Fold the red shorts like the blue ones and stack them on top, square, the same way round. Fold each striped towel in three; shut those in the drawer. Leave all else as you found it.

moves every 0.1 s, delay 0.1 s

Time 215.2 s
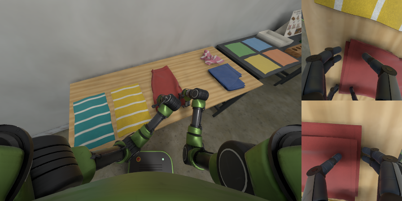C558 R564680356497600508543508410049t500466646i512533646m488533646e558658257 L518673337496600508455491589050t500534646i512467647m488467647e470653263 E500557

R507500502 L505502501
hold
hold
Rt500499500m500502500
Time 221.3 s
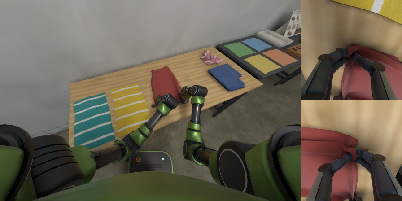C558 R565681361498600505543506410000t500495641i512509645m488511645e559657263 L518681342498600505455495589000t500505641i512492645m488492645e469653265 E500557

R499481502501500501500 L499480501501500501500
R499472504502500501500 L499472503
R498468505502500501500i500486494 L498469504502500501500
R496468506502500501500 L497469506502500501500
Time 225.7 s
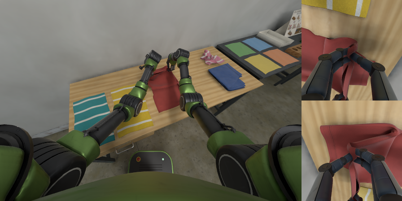C558 R539658430492598520542521412000t500495641i512508645m488509645e553619317 L494658411497600507455493589000t500505641i512492645m488492645e473619311 E500557

R495524511506500502500 L494523511502500501500
R496525508506500502500 L495524508
R496525506506500502500 L496526506
R497526504505500503500 L497526504
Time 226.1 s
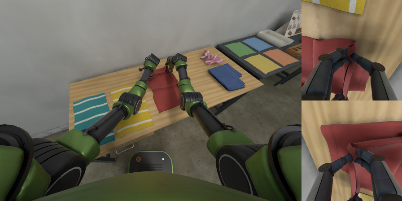C558 R538666435489596526542528413000t500495641i512508645m488509644e553618318 L492666415496600508455491589000t500505641i512492645m488492645e472616313 E500557

R498525502505500502500m500488495 L498525502501500500500
R500518500 L498517500
L499509499
hold
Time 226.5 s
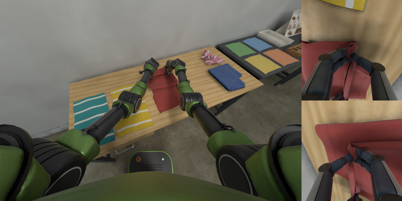C558 R537675436487594531541533415000t500495641i512508645m488509645e553619317 L492675417496600509455490589000t500505641i512492645m488492645e472615314 E500557

R499499498501501501500
hold
hold
R499499498500500500500
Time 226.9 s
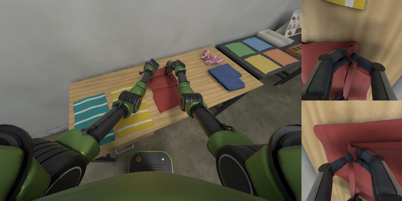C558 R537675436487594532540534415000t500495641i512508645m488509645e553619317 L492675417496599509455490589000t500505641i512492645m488492645e472615314 E500557

hold
Lt500487493i500513494m500513494
Rt500505497i500494497m500495497 Lt500495497i500506497m500506497
Rt500489503i500509501m500508501 Lt500511502i500491500m500491500
Rt500477504i500519502m500518502 Lt500523504i500481502m500481502
Rt500475504i500520501m500519502 Lt500525504i500479502m500479502
Rt500483502i500514501m500513501 Lt500516503i500486502m500486502
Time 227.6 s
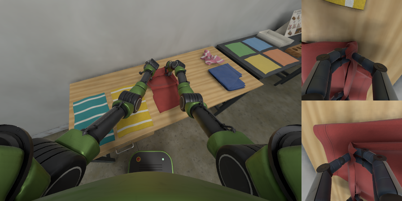C558 R537676436487594532540534415012t500486643i512514646m488515645e553619317 L492675417496599509455490589011t500514643i512485645m488486645e472615314 E500557

Rt500494500
Rt500499500i500502500 Lt500501500i500499500
hold
hold
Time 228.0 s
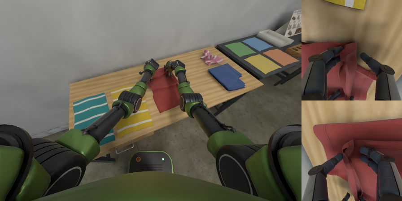C558 R537676436487594532540534415040t500471645i512528647m488528646e553619317 L492675417496599509455490589041t500529646i512472647m488472647e472615314 E500557

hold
hold
hold
hold
R499497498
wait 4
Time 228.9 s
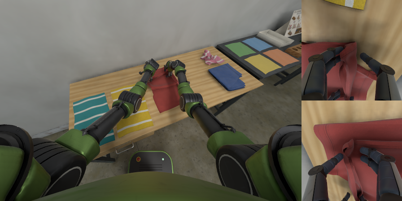C558 R537675436487594532540534415040t500471645i512528646m488528646e553619317 L492675417496599509455490589040t500529645i512472647m488472647e472615314 E500557

R499498498502500500500 L498500500505500502500
R498498499504500501500 L498501501509500504500
R497498499505500502500 L498502502513501505500
R496498499505500502500 L498501503513501505500
R497497499504500502500 L498501501510500504500
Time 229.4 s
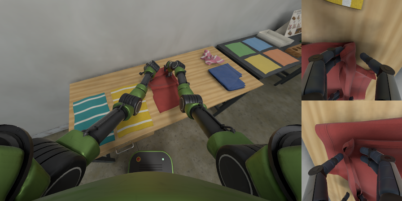C558 R536675436486593534540537416040t500471645i512528646m488528646e553621316 L491676418493598517456482588040t500529645i512472647m488472647e472619312 E500557

hold
R499499499
hold
hold
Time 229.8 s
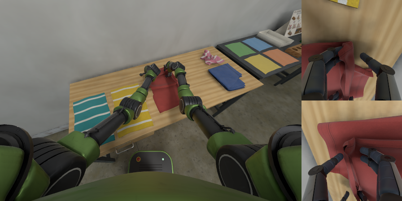C558 R536675437484591538539541418040t500471645i512528646m488528646e553623314 L491676419489596525457473586040t500529645i512472647m488472647e472622309 E500557

hold
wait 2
Lm500500499 B501501500
B503501500
B504501500
